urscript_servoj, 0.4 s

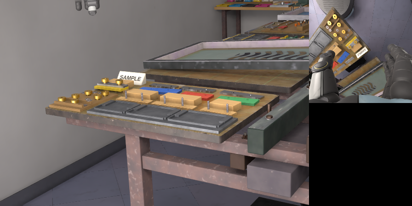R joints -27 17 21 107 -7 57 -37, 483 417 275, 0 0 -100, 3 100 0, 152, tips 0 -89 176, 30 86 179, 0 86 179, -30 86 179. Torso joints 589. Base. Camera 295 -1281 431, 21 94 -28, 97 -24 -6
servoj([-0.4775, 0.2994, 0.3584, 1.8594, -0.1206, 0.9999, -0.6510])
rq_move(1)
set_thumb([0.000, -0.089, 0.176])
set_index([0.030, 0.086, 0.179])
set_middle([0.000, 0.086, 0.179])
set_ring([-0.030, 0.086, 0.179])
set_torso([0.589])
set_base([0.000, 0.000, 0.0000])

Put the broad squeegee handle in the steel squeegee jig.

servoj([-0.3917, 0.2780, 0.2569, 1.8777, -0.0724, 0.9967, -0.4759])
rq_move(34)
set_thumb([0.000, -0.073, 0.178])
set_index([0.030, 0.076, 0.179])
set_middle([0.000, 0.076, 0.179])
set_ring([-0.030, 0.076, 0.179])
set_base([0.000, 0.000, -0.0004])
